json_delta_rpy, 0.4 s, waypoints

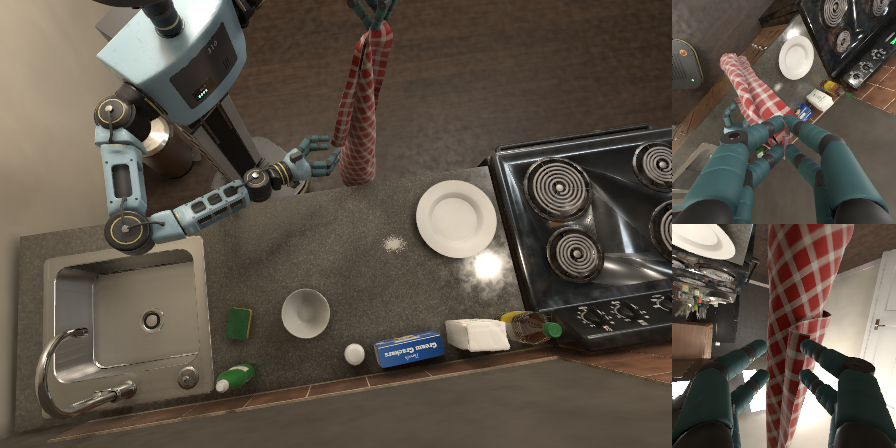R 478 38 1211, 35 91 -23, -93 32 -15, 34, tips 19 -25 131, 19 25 131, -19 25 131, -19 -25 131. L 490 186 1562, 44 -21 -87, 90 8 43, 0, tips 19 5 132, 19 -5 132, -19 -6 132, -19 7 133. Camera 740 -278 2153, -13 17 -98, 81 59 -1

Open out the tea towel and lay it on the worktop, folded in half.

{"right": {"position": {"x": -1.4, "y": 8.2, "z": -2.2}, "thumb": {"thumb_x": 0.0, "thumb_y": -0.2, "thumb_z": -0.4}, "index": {"index_x": 0.0, "index_y": -0.1, "index_z": 0.1}, "middle": {"middle_x": 0.0, "middle_y": -0.4, "middle_z": 0.0}, "ring": {"ring_x": 0.0, "ring_y": 0.3, "ring_z": -0.2}}, "left": {"position": {"x": -0.1, "y": 0.3, "z": 0.2}, "rotation": {"roll": -0.1, "pitch": 0.0, "yaw": 0.1}, "thumb": {"thumb_x": -0.8, "thumb_y": -26.3, "thumb_z": -16.6}, "index": {"index_x": 0.0, "index_y": 37.1, "index_z": -27.3}, "middle": {"middle_x": 0.0, "middle_y": 37.5, "middle_z": -28.2}, "ring": {"ring_x": 0.0, "ring_y": -38.9, "ring_z": -28.7}}}
